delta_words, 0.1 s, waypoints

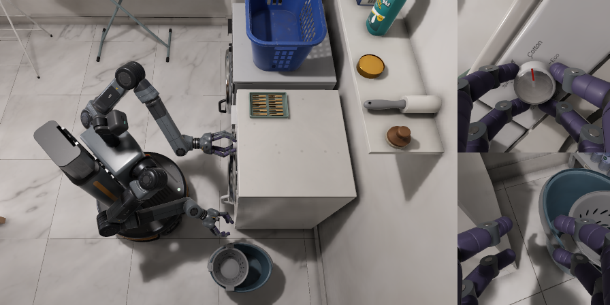R 12 1834 332, 73 64 -25, -33 0 -94, 47, tips 22 -33 176, 22 33 176, -22 33 176, -22 -33 176. L 42 1470 702, 100 -1 1, 1 79 -61, 33, tips 24 27 175, 22 -26 175, -22 -13 174, -22 15 174. Camera 2243, 1 91 40, 100 -1 0

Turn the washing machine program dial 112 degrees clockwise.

R right 0 tipaway 0 open 1t500500500i500499499m500501500r500499500 L down 1 near 3 tipaway 13 close 14t499480493i500529488m500521490r500475487
